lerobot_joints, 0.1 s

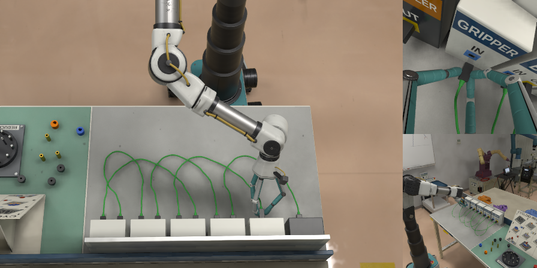R joints 67 11 -93 66 -146 66 -10, 698 7 53, 58 -13 -81, -16 -99 4, 7, tips 0 -21 198, 5 2 199, -2 3 199. Torso joints 495. Base. Camera 1171 -298 1753, -40 8 -91, 11 99 4
{"j1.pos": 67.1, "j2.pos": 11.2, "j3.pos": -93.1, "j4.pos": 66.5, "j5.pos": -146.0, "j6.pos": 66.4, "j7.pos": -10.2, "grip.pos": 4, "thumb_x.pos": 0.0, "thumb_y.pos": -21.5, "thumb_z.pos": 197.7, "index_x.pos": 5.0, "index_y.pos": 2.2, "index_z.pos": 199.4, "middle_x.pos": -1.8, "middle_y.pos": 2.5, "middle_z.pos": 198.8, "t1.pos": 495.1, "forward.pos": 0.0, "left.pos": 0.0, "turn_left.pos": 0.0}

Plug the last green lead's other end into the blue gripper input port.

{"j1.pos": 67.0, "j2.pos": 11.4, "j3.pos": -92.9, "j4.pos": 66.2, "j5.pos": -145.9, "j6.pos": 65.7, "j7.pos": -10.3, "grip.pos": 22, "thumb_x.pos": 0.0, "thumb_y.pos": 4.1, "thumb_z.pos": 189.3, "index_x.pos": -30.2, "index_y.pos": -17.7, "index_z.pos": 178.2, "middle_x.pos": 31.5, "middle_y.pos": -18.4, "middle_z.pos": 178.7, "t1.pos": 495.1, "forward.pos": 0.0, "left.pos": -0.1, "turn_left.pos": 0.0}
